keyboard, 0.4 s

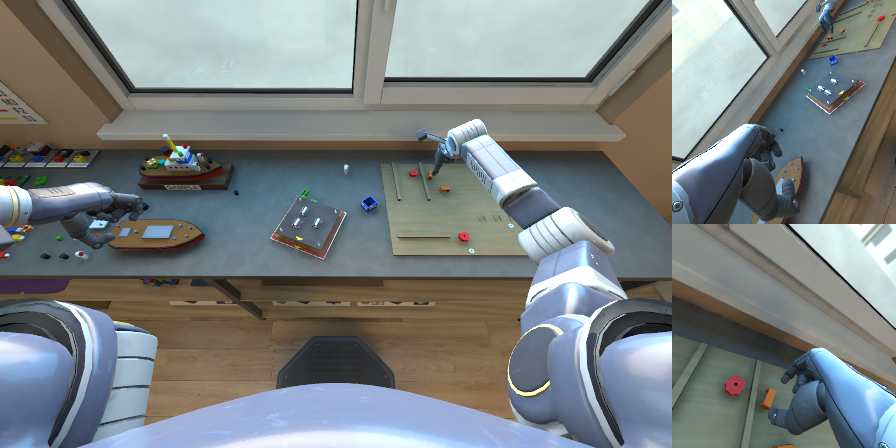R 343 570 597, 0 100 2, 34 -2 94, 23, tips 15 21 125, 15 73 126, 7 43 74, -10 40 66, -22 39 59. L -419 398 241, 1 100 0, -48 0 -88, 21, tips 17 -22 107, 17 -72 108, 6 -43 74, -10 -40 66, -21 -39 60. Base. Head 0 57. Camera 631, 0 84 54, 100 0 0

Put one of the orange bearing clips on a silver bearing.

R> a2
